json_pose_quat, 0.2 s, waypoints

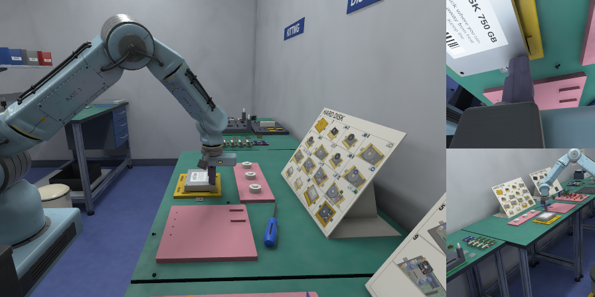R 292 -487 875, 0 0 -100, -7 -100 0, 0. Base. Camera -508 -496 1219, 96 -3 -29, -3 -100 0
{"arm": {"position": [0.292, -0.487, 0.875], "rotation": [0.001, -0.999, 0.036, -0.002], "gripper": 0.000}, "base": [0.000, 0.000, 0.000]}

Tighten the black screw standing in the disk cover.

{"arm": {"position": [0.293, -0.485, 0.869], "rotation": [0.004, -0.958, 0.285, 0.000]}}
